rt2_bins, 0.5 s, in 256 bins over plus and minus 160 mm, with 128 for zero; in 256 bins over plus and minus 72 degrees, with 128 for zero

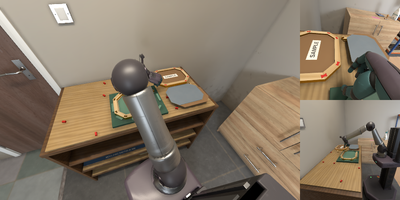R 556 -246 95, 31 -30 -90, -62 -79 5, 20, tips 15 22 124, 16 71 125, 6 43 74, -10 40 66, -21 39 59. Base. Camera 12 114 603, 59 -34 -73, -49 -87 0

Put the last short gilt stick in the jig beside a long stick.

0 162 121 125 137 140 212 202 128 128 128 128 128 128 128 128 128 128 128 128 128 128 128 128 128 128
